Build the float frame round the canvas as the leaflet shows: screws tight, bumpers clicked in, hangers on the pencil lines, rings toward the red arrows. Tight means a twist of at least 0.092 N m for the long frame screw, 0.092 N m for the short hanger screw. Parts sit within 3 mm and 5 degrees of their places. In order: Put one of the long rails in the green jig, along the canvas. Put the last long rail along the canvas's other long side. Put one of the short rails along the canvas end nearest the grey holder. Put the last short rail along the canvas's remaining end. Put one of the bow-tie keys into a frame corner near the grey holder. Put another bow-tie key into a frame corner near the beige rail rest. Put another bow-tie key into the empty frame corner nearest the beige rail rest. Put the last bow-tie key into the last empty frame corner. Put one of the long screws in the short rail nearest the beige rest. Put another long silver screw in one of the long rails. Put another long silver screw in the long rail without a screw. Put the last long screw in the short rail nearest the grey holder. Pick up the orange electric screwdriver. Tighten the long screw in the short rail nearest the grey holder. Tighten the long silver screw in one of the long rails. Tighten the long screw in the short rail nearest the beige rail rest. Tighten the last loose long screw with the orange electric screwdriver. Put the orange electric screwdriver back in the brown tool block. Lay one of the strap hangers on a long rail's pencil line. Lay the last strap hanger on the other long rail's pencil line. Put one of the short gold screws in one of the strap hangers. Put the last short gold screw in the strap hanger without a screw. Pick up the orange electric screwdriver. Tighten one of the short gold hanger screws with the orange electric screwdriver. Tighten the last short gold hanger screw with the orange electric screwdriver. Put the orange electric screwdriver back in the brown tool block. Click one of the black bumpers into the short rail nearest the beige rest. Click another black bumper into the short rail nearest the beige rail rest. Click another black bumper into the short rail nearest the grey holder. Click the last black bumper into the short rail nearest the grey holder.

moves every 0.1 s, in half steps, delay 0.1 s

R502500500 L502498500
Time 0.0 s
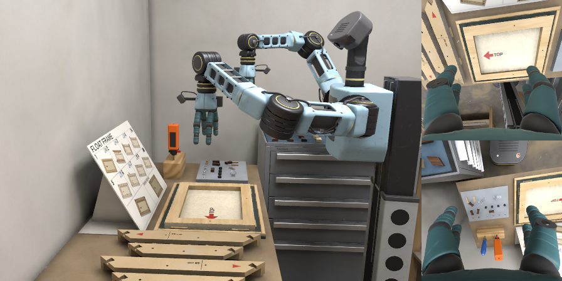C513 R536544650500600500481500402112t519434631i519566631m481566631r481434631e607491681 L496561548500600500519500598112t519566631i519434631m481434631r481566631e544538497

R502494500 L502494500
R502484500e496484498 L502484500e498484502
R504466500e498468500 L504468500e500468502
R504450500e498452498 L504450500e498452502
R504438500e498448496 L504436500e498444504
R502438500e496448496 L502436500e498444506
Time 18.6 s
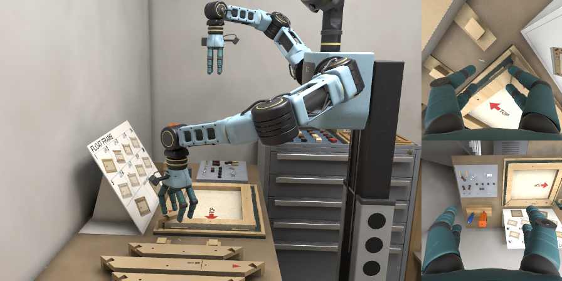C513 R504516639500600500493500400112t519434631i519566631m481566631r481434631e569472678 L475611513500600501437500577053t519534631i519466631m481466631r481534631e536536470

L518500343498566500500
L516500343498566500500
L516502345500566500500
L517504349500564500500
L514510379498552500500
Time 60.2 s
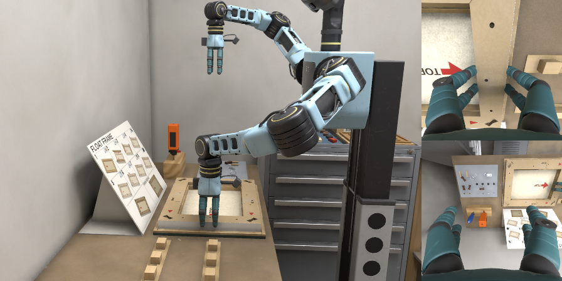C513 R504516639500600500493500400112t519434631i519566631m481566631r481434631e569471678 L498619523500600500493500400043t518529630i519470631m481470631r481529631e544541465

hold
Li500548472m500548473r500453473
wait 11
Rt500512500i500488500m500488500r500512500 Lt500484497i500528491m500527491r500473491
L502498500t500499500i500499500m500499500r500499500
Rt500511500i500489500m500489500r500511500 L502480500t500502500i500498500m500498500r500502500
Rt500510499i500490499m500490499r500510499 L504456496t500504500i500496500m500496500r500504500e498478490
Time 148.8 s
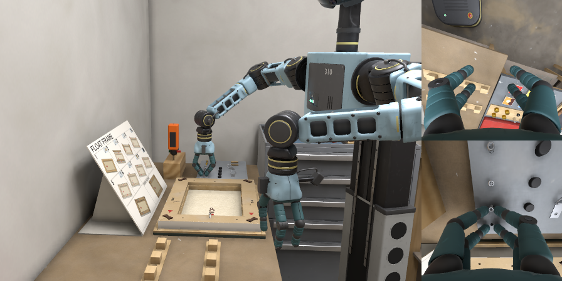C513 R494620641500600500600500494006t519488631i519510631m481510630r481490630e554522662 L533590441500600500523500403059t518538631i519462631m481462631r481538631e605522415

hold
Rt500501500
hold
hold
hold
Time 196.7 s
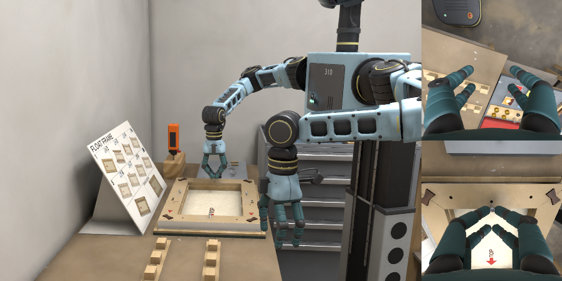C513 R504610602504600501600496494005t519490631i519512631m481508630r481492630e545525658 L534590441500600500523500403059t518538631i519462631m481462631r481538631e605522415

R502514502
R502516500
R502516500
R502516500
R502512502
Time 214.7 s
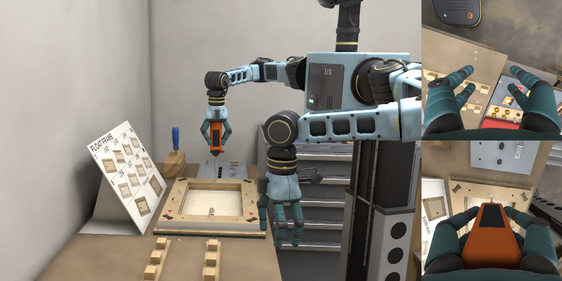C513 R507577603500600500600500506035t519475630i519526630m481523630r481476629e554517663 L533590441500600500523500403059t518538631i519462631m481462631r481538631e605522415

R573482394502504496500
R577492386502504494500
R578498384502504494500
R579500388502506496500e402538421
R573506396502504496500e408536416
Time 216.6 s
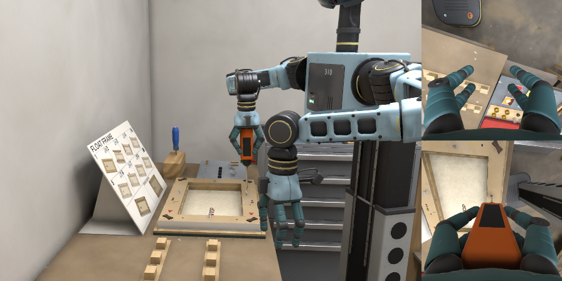C513 R529578569504600503600496500035t519475630i519526630m481523630r481476629e528529644 L533590441500600500523500403059t518538631i519462631m481462631r481538631e605522415

hold
hold
R502502506
R502508508
R502508508
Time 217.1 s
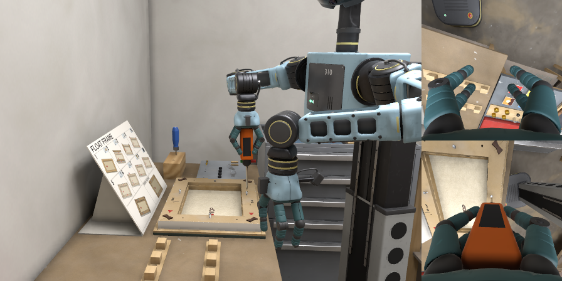C513 R529578570504600503600496500035t519475630i519526630m481523630r481476629e529529645 L533590441500600500523500403059t518538631i519462631m481462631r481538631e605522415

R502506504
hold
hold
hold
R502500502
R502506502
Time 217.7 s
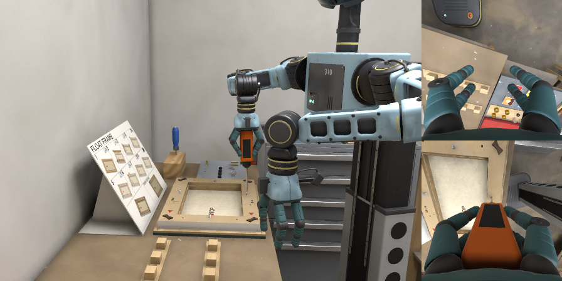C513 R529579570504600503600496500035t519475630i519526630m481523630r481476629e530529645 L533590441500600500523500403059t518538631i519462631m481462631r481538631e605522415

R502510502
R502516502
R502518502
hold
R502514504
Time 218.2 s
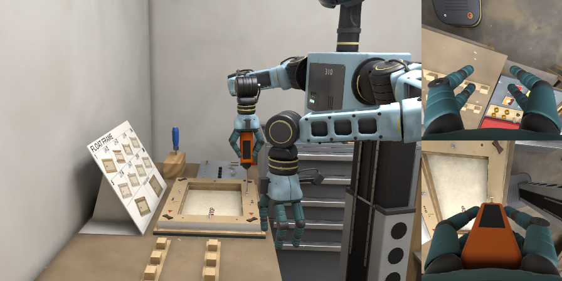C513 R530581570504600503600496500035t519475629i519526630m481523630r481476629e530529645 L534590441500600500523500403059t518538631i519462631m481462631r481538631e605522415

R500510504
hold
hold
hold
hold
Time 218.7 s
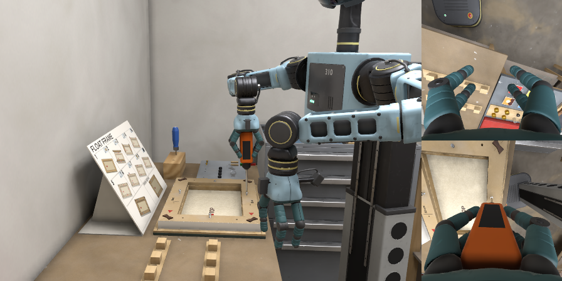C513 R529581570504600503600496501035t519475629i519526630m481523630r481476629e530530645 L534590441500600500523500403059t518538631i519462631m481462631r481538631e604522415

hold
R502508504
R502508504
R502510504
hold
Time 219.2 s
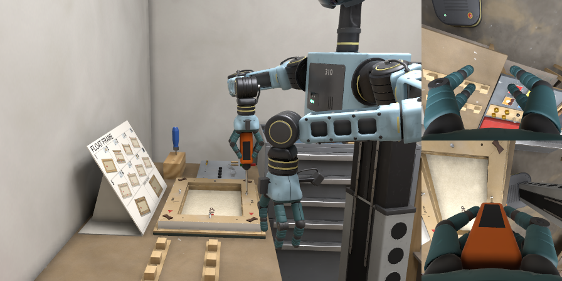C513 R529581570504600503600496501035t519475629i519526630m481523630r481476629e530530645 L534590441500600500523500403059t518538631i519462631m481462631r481538631e605522415

hold
hold
hold
hold
hold
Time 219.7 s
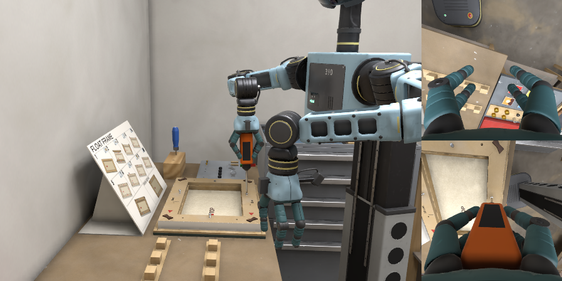C513 R529582570504600503600496501035t519475629i519526630m481523630r481476629e530530645 L534590441500600500523500403059t518538631i519462631m481462631r481538631e605522415

R502508502
hold
R502510502
hold
R502508504
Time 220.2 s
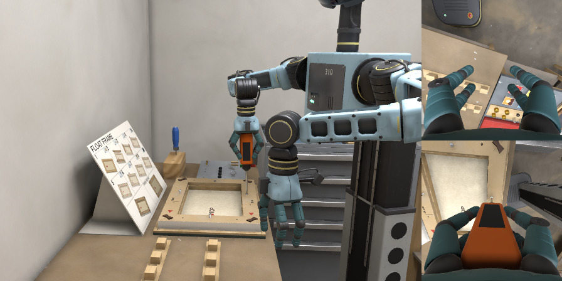C513 R529582570504600503600496501035t519475629i519526630m481523630r481476629e530530645 L534590441500600500523500403059t518538631i519462631m481462631r481538631e605522415

hold
hold
hold
hold
R502508504
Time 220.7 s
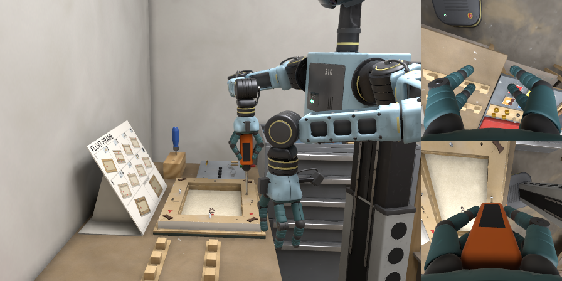C513 R529582570504600503600496501035t519475629i519526630m481523630r481476629e530530645 L534590441500600500523500403059t518538631i519462631m481462631r481538631e605522415

hold
R502510502
hold
hold
R504508504
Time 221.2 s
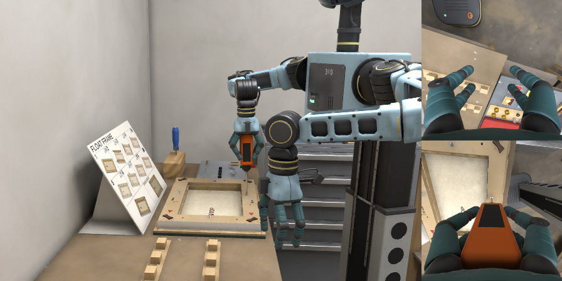C513 R529583570504600503600496502035t518474629i519525630m481523630r481478629e530530645 L534590441500600500523500403059t518538631i519462631m481462631r481538631e605522415

hold
hold
R502506504500496498500
R502504504500490498500
R502502504500484498500
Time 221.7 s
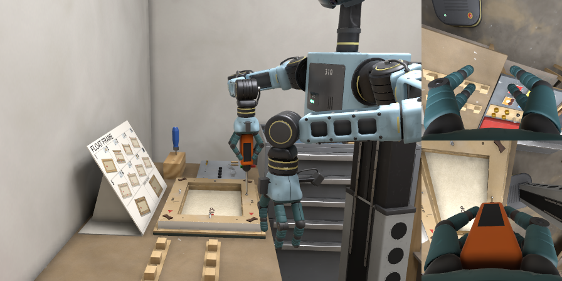C513 R529583570504600503600496504035t519475629i519526630m481522630r481478629e530530645 L534590441500600500523500403059t518538631i519462631m481462631r481538631e605522415

R502502502500484498500
R504500502500488500500
hold
hold
hold
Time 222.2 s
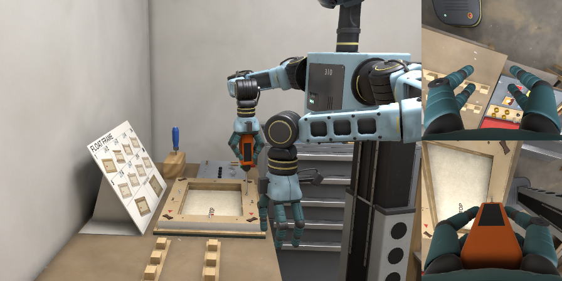C513 R529583570504600503599496513035t519475629i519526630m481522630r481478629e530530645 L533590441500600500523500403059t518538631i519462631m481462631r481538631e605522415

R502484502502500498500
R498466496
R481454473500502498500
R465454444498504502500
R446470415498506502500
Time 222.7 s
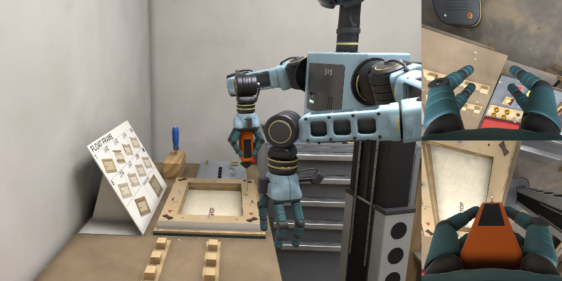C513 R529579569505600503599495513035t519475629i519526630m481522630r481478629e528529643 L533590441500600500523500403059t518538631i519462631m481462631r481538631e605522415

R437484395498508504500
R430494387498510504500
R428496383498510504500
R428496385498510504500
R428498385498510504500
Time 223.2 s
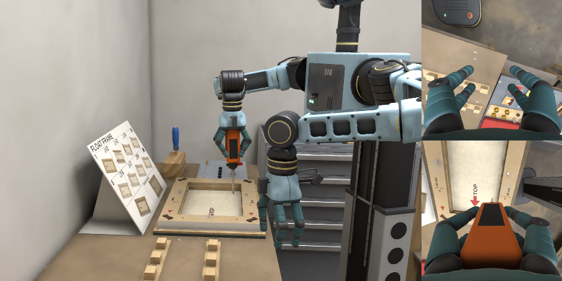C513 R513575545504600503600496506035t519475629i519526630m481522630r481478629e514531617 L533590441500600500523500403059t518538631i519462631m481462631r481538631e605522415

R433502391496510506500
R437506401496510506500
R457512430
R474514461
R491510486
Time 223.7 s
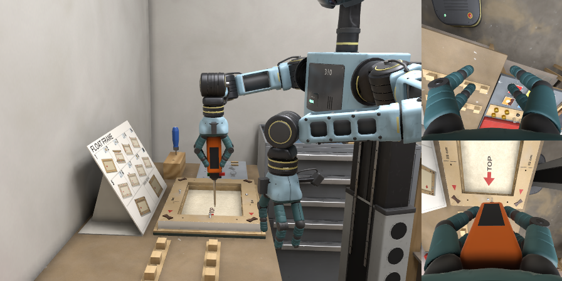C513 R500577524502600502600498500035t519475629i519526630m481522630r481478629e512530598 L533590440500600500523500403059t518538631i519462631m481462631r481538631e605522415

hold
R500500502
hold
hold
hold
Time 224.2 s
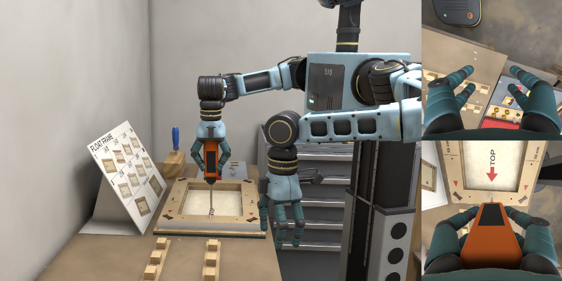C513 R499578523501600501600499500035t519475629i519526630m481522630r481478629e512530597 L534590441500600500523500403059t518538631i519462631m481462631r481538631e605522415

hold
hold
hold
R500502508
R498504510
R498506510
